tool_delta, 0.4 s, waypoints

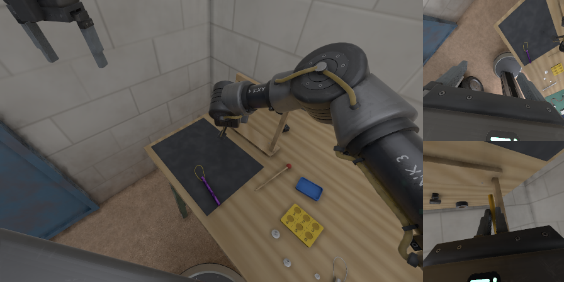R 102 476 572, 25 59 77, -95 0 31, 11. L -286 170 381, 0 100 0, 98 0 -20, 110. Camera 597, 0 75 66, 100 0 0

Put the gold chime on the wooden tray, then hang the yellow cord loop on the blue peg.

R491522450500500500490 L500500500
